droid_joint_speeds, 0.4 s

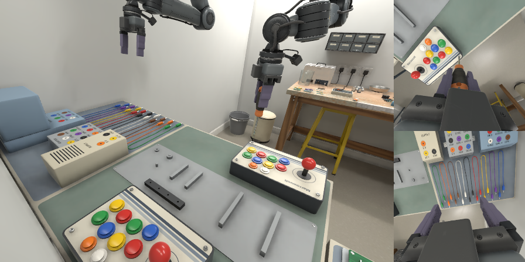R joints -31 -6 8 137 9 -95 -19, 275 -290 325, 17 0 -99, 0 -100 0, 94. L joints -35 12 4 122 -77 -77 29, 169 234 212, 0 -1 -100, -79 -62 1, 33. Torso joints 753. Base. Camera 753 401 400, -71 -52 -48, -60 80 4

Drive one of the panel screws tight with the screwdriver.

[0.00, 0.00, 0.00, 0.00, 0.00, 0.00, 0.00, 0.00, -0.26, -0.36, 0.12, 0.09, 1.14, -0.10, 0.78, 0.75, 0.000, 0.000, 0.000, 0.000]
